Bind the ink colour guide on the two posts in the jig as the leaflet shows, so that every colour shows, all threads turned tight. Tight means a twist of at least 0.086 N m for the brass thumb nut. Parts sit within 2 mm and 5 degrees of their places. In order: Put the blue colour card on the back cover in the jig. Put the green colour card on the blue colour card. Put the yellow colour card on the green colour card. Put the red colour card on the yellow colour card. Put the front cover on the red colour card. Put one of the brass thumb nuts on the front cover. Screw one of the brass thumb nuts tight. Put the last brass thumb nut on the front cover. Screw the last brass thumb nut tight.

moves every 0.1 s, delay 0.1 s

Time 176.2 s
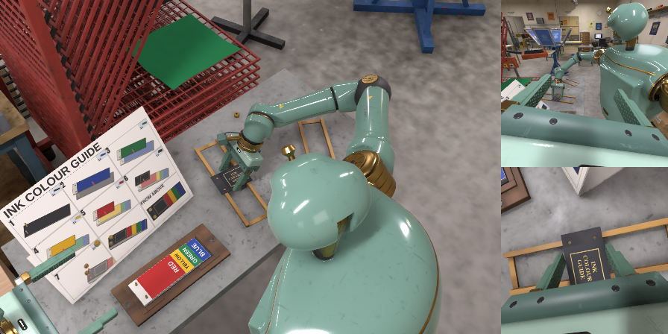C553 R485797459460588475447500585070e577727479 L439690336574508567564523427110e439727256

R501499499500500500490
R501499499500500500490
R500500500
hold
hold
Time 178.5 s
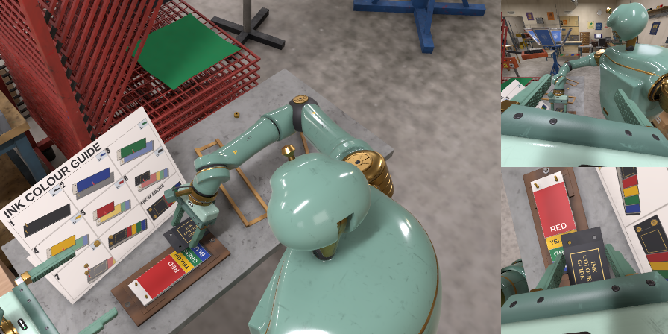C553 R457787407464588470436500577069e531740472 L439690336574508567564523427110e439727256

R477502456499496500500
R479501460499497500500
R484500470500498501500
R490500480
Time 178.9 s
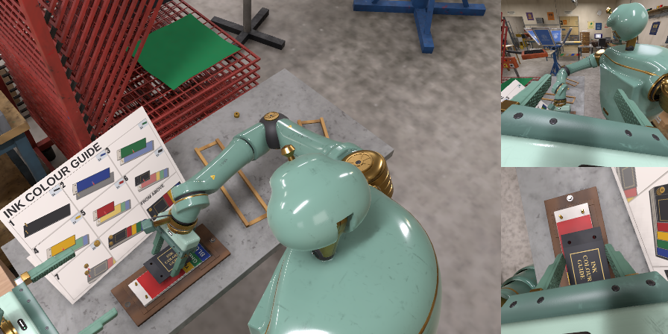C553 R447788388466588468432501574069e514743461 L438690336574508567564523427110e439727256

R496500491
hold
hold
hold
hold
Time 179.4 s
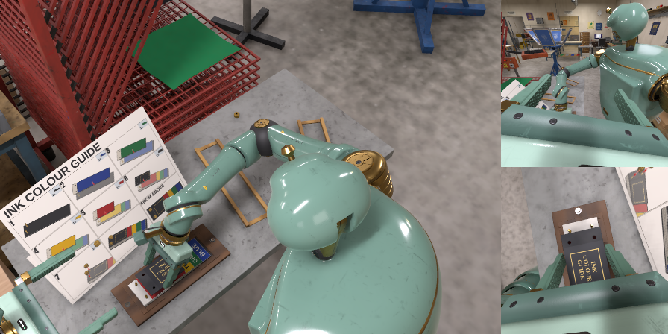C553 R444789383465588468432500573069e510744457 L439690336574508567564523427110e439727256

R496500496
R492500493
R491501491
R492502492
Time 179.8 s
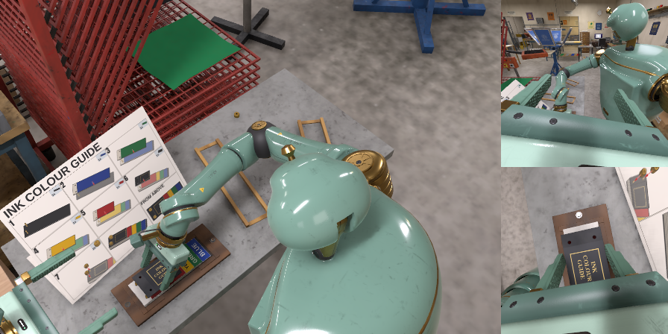C553 R442789381465588468432500573069e508744455 L439690336574508567564523427110e439727256

R494502494
R497501497
R499502499
R500503500
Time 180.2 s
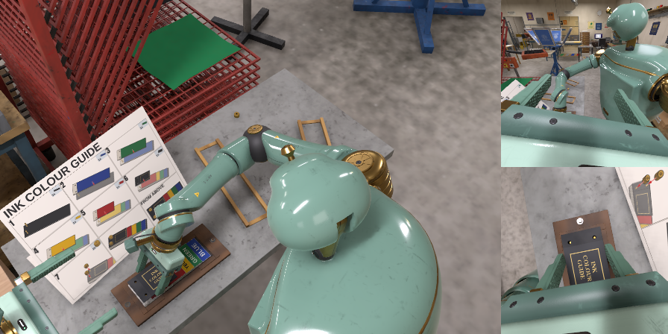C553 R440790379465588468432500573069e506744452 L439690336574508567564523427110e439727256

R500504500
R500504500
R501503500
hold
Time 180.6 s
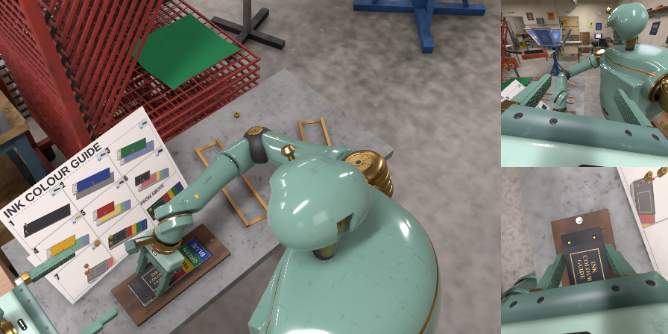C553 R440792379465588467432500573069e506745452 L439690336574508567564523427110e439727256

hold
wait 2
R500501500
R500502500500499500515
hold
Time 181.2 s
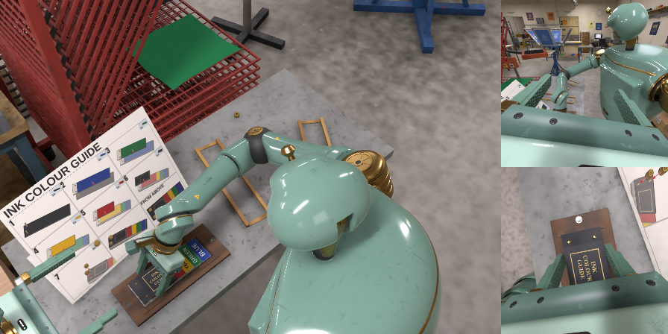C553 R440792379465588467432500573069e506746452 L439690336574508567564523427110e439727256

R501500500500500500500
hold
hold
hold
R500489500
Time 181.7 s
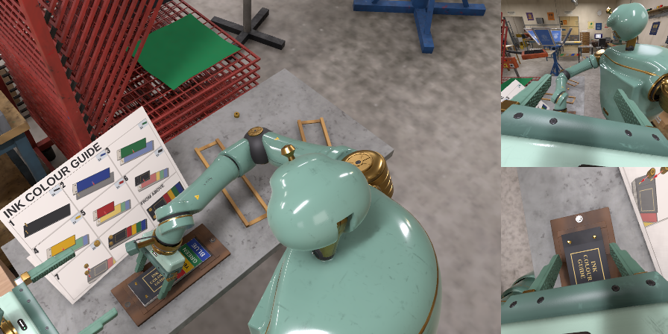C553 R440793379465588467431500573084e507746452 L439690336574508567564523427110e439727256

R502478502500500500494
R511475514500498500500
R521480529501495499497
R529489539501494499500
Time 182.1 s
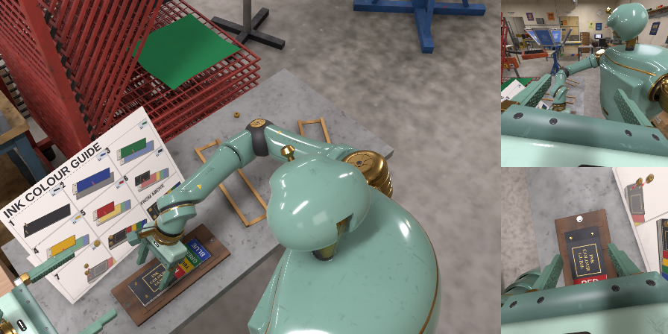C553 R443785383466588467430499571074e507742455 L438690336574508567564523427110e439727256

R532497543501494499496
R533502544501493498500
R533502545502493498497
R533502546502493499500
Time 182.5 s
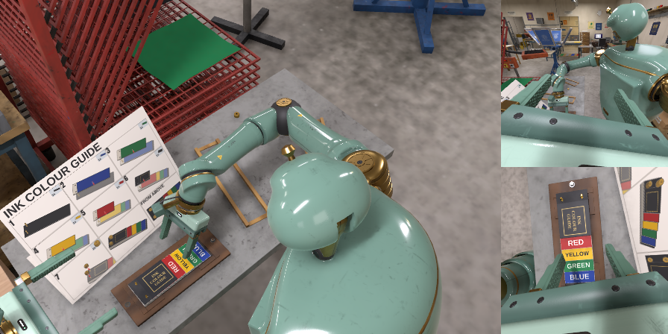C553 R454783399470589466424499565070e523738469 L439690336574508567564523427110e439727256

R533501545501493499496
R534501545501493498500
R535502545502493498496
R537502543502493498500
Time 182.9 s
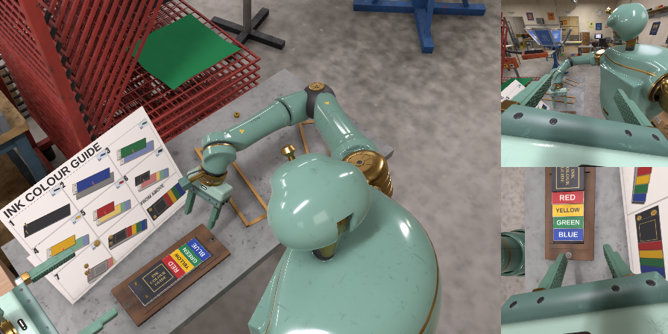C553 R470784421475590465417499556059e543733478 L439690336574508567564523427110e439727256

R538502542501493499497
R540502541501493499500
R541502539502493498496
R542501537502493498500
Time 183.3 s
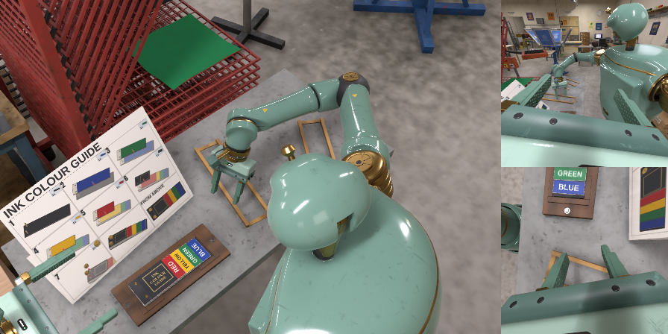C553 R486784439479591465412498547052e564727481 L439690336574508567564523427110e439727256

R544502536502493498497
R545502534501493498500
R546502534501493499496
R546502533502493499500
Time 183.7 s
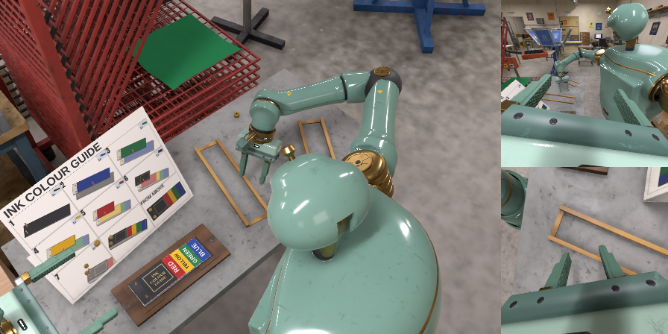C553 R502785452484592465408499539050e582720478 L439690336574508567564523427110e439727256

R545503532502493498500
R539509530505495497500
R531516525508497496500
R520517518509498496500
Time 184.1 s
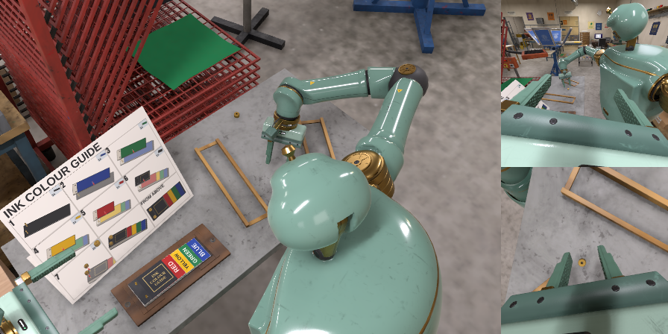C553 R521788468489594469405499530046e595713473 L439690336574508567564523427110e439727256

R511514511507499497500
R504508505504500499500
hold
hold
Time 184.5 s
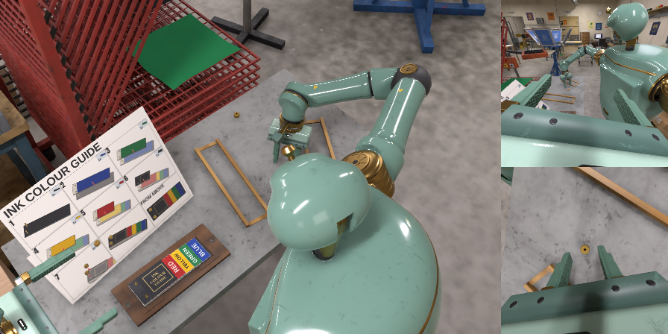C553 R525793472493597476404500529046e596713473 L439690336574508567564523427110e439727256

hold
hold
R500502499504500498500
R500504499508500497500
R500505499511500496500
